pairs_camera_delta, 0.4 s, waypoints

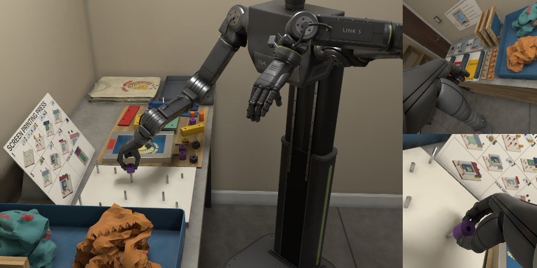R -252 115 1606, 2 87 49, -100 -2 7, 22, tips 13 21 104, 20 55 105, 6 55 105, -8 35 47, -18 35 43. L 151 -60 1076, 2 87 48, 75 -33 57, 81, tips 13 10 103, 18 -89 104, 3 -90 105, -11 -90 102, -24 -88 86. Base. Camera 962, -2 -88 -48

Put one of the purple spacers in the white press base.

R: position x=+0 y=+4 z=-2 rotation rx=-0.4 ry=-0.2 rz=-0.2 grip=-15 thumb thumb_x=+2 thumb_y=+20 thumb_z=-7 index index_x=-2 index_y=-10 index_z=-3 middle middle_x=-1 middle_y=-9 middle_z=-4 ring ring_x=+0 ring_y=+0 ring_z=+0 little little_x=+0 little_y=-1 little_z=+1 | L: position x=+0 y=-1 z=+1 rotation rx=-0.1 ry=+0.0 rz=+0.0 | base forward=+0 left=+0 turn_left=+0.0
